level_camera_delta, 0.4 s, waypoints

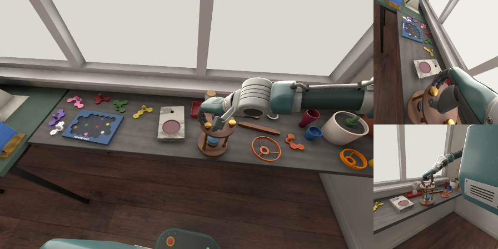R 76 453 339, 0 100 0, -67 0 74, 29, tips 15 25 124, 24 69 125, 6 69 125, -10 40 66, -21 38 58. Base. Camera 651, 0 80 60, 100 0 0

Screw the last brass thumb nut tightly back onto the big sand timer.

R500499502501450500501t500500500i500499500m500500500r500500500l500501501 B500500500
